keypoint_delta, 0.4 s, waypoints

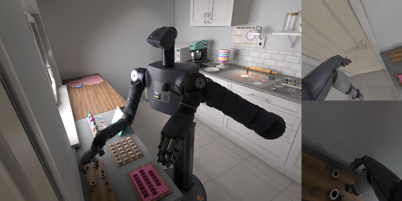R -407 770 714, 0 100 1, -94 0 -34, 47, tips 15 15 124, 24 78 125, 7 78 126, -10 40 66, -22 39 59. L 43 386 424, 0 100 0, 67 0 74, 96, tips 15 12 123, 21 -106 124, 4 -106 125, -13 -107 122, -28 -104 102. Base. Camera 860, -3 44 90, 100 7 0

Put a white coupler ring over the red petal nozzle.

R508520468498501511501500484t500500500i500501500r500500499l500500500 L500500500 B500500500
